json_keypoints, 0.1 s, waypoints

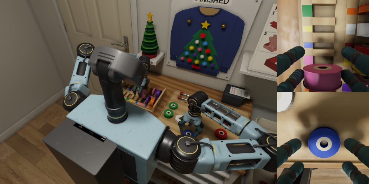R 358 -202 60, 0 1 -100, 2 -100 -1, 55, tips 19 -36 131, 19 36 131, -19 36 131, -19 -36 131. L 463 160 101, -1 16 -99, 100 3 0, 47, tips 19 32 131, 19 -32 131, -19 -34 131, -19 34 131. Base. Camera -216 -259 802, 63 40 -66, 51 -86 -4
{"right": {"points": [357.2, -203.1, 180.2, 356.9, -164.8, 60.4, 358.6, -240.1, 60.0], "thumb": [18.6, -35.9, 131.0], "index": [18.6, 35.7, 130.8], "middle": [-18.6, 36.0, 130.8], "ring": [-18.6, -36.1, 131.0]}, "left": {"points": [464.0, 141.1, 219.3, 497.0, 160.8, 100.7, 429.5, 158.8, 100.8], "thumb": [18.6, 32.0, 131.2], "index": [18.6, -31.7, 130.6], "middle": [-18.6, -34.3, 131.1], "ring": [-18.6, 34.0, 131.3]}, "base": [0.0, 0.0, 0.000]}

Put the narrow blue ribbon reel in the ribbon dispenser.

{"right": {"points": [360.0, -204.8, 151.8, 359.9, -170.9, 32.0, 361.3, -237.1, 31.6], "thumb": [18.5, -30.9, 131.0], "index": [18.6, 30.7, 130.8], "middle": [-18.6, 31.0, 130.8], "ring": [-18.6, -31.1, 131.0]}, "left": {"points": [463.8, 142.4, 197.3, 497.0, 160.5, 78.5, 429.3, 158.5, 78.6], "thumb": [18.6, 32.2, 131.2], "index": [18.6, -32.0, 130.6], "middle": [-18.6, -11.3, 126.1], "ring": [-18.6, 10.0, 126.3]}, "base": [0.6, 0.5, -0.001]}
